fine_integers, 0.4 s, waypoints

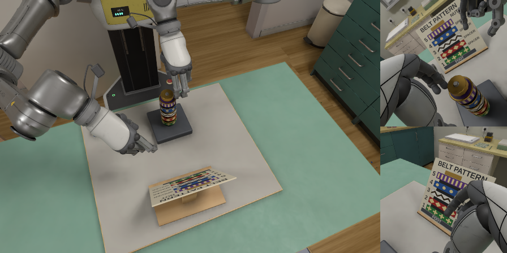R 736 -97 994, -19 48 -85, 94 34 -1, 43, tips 12 10 131, 16 92 132, 7 47 80, -11 43 71. L 595 29 1001, 0 0 -100, -100 -10 0, 61, tips 12 -12 134, 25 -90 135, 7 -89 135, -11 -43 71. Base. Camera 1077 -111 1561, -49 20 -84, 34 94 3
73599,-9731,99416,-15264,-21762,-4129,4275,1230,1038,13074,1605,9207,13221,690,4660,8032,-1096,4350,7100,59515,2875,100081,23229,-21100,-26,6098,1232,-1234,13385,2542,-8970,13547,715,-8934,13526,-1052,-4343,7107,0,0,0

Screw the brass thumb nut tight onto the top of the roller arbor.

73588,-9886,99405,-15253,-21755,-4138,4302,1179,1036,13068,1609,9230,13212,692,4661,8043,-1094,4350,7110,62005,-184,99941,23264,-21124,26,6056,1217,-1141,13361,2539,-8953,13546,712,-8952,13530,-1050,-4343,7115,11,18,1
